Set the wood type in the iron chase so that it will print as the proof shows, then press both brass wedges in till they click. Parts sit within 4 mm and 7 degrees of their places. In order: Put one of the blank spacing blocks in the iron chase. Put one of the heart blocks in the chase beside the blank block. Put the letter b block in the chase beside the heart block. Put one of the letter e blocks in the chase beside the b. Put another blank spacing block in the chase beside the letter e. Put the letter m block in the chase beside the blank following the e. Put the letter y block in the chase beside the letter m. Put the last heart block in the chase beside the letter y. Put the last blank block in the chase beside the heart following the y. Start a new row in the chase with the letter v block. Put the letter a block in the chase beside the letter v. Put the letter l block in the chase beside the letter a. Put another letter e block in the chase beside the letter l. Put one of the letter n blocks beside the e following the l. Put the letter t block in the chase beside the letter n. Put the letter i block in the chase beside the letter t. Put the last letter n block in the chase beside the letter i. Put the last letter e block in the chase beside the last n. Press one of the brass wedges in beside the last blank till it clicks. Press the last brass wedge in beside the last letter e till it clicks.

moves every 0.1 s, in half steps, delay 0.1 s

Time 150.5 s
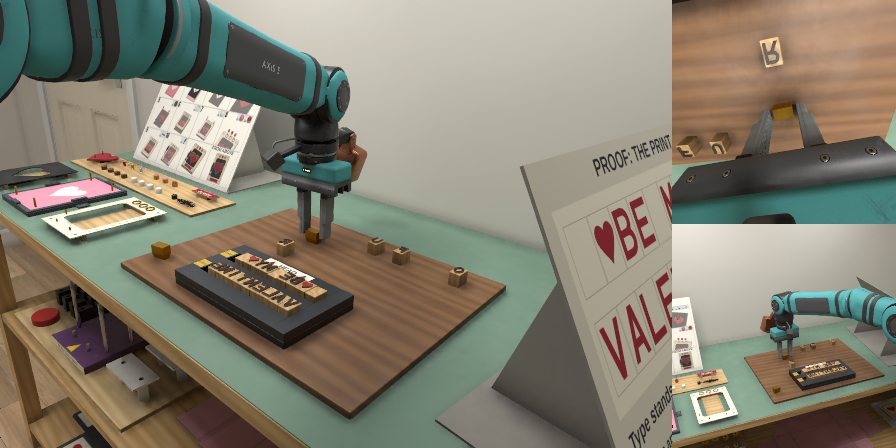C521 R494582443500600500420500559032

hold
hold
hold
R500472500
R498450499501498498500
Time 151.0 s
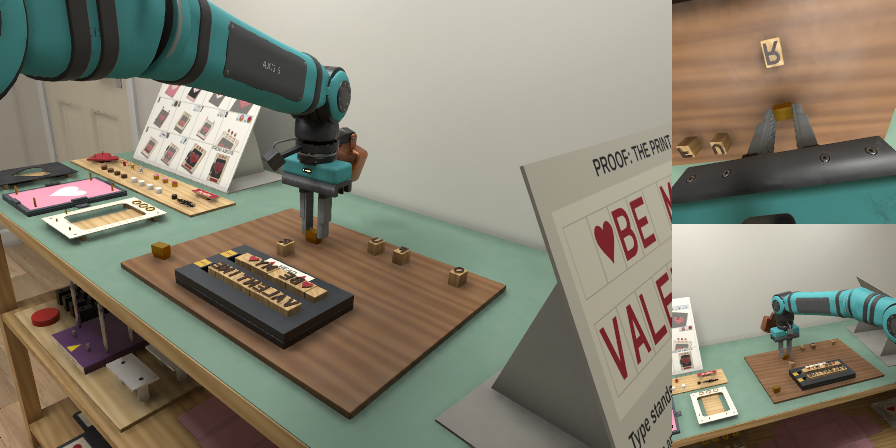C521 R494582443500600500420500559023

R491432491501488498500
R480430477500470500500
R458440457500442500500
R440454439498414499500
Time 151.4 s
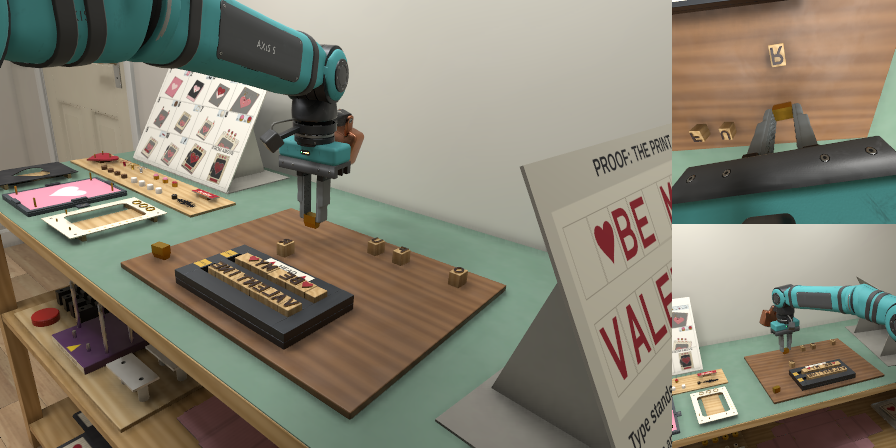C521 R493574442500600501417500556023

R427470425500394500500
R420482419500384500500
R420492415499382502500
R419496417499380502500
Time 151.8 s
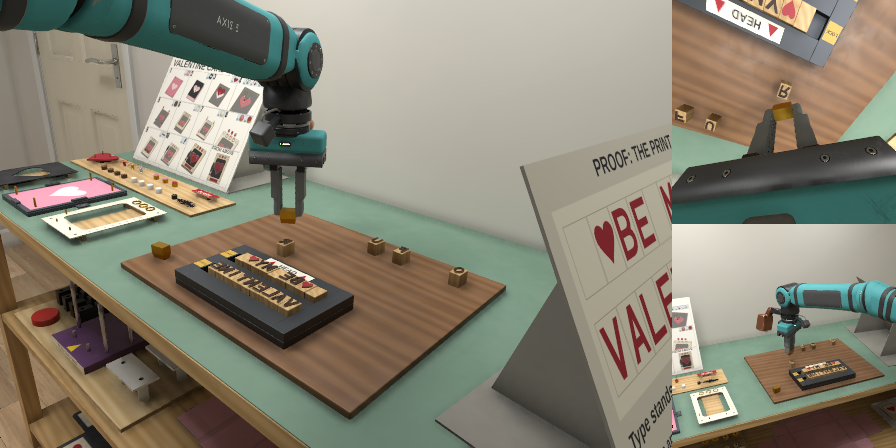C521 R483569431501600500400501503023

R419500417498380499500
R421504418500384500500
R435512431500402500500
R452520447499428502500
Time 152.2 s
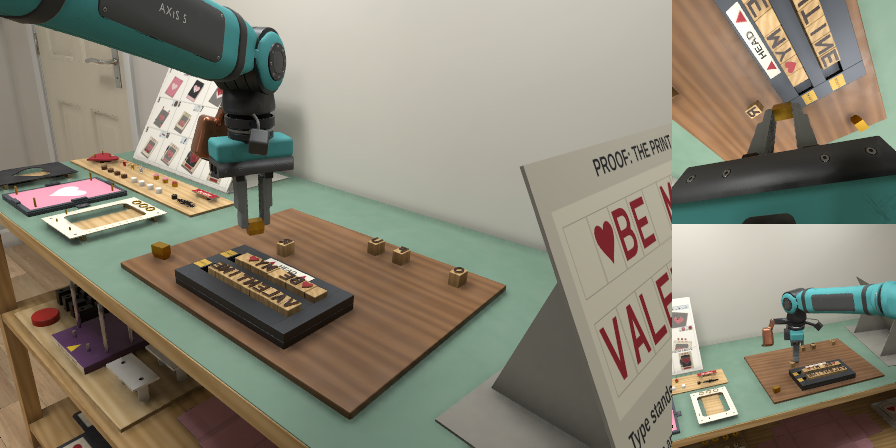C521 R471569419501600500417501445023

R470530469499456502500
R485534484
R494526493
hold
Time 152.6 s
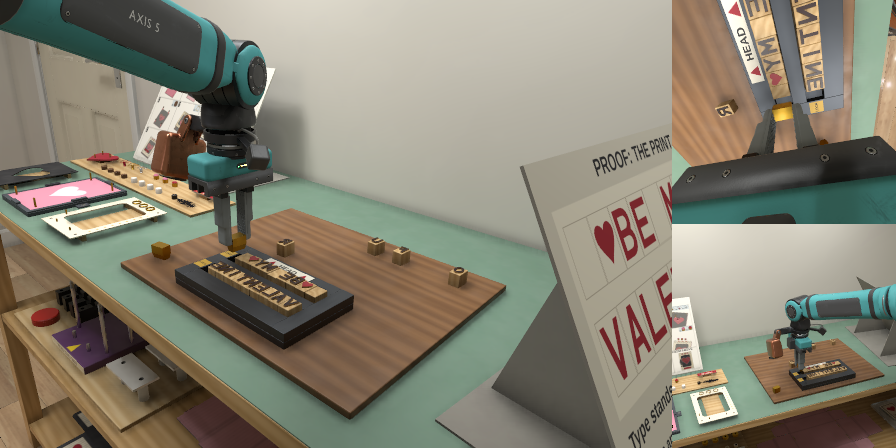C521 R466574414500600500433500426023

hold
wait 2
R501500498
R500504500
R500508500
